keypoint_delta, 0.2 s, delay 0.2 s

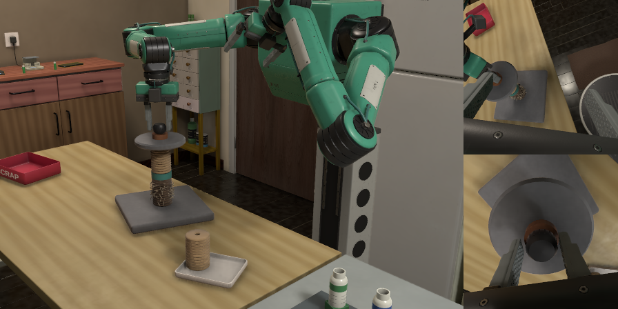R -201 399 1452, 1 100 0, 100 -1 -6, 43. L 43 200 1445, -49 68 55, 87 38 31, 110. Base. Camera 659, 0 32 95, 100 0 0

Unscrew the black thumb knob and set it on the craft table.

R501500499520500550479501452 L500500500500500500500500500 B500500500
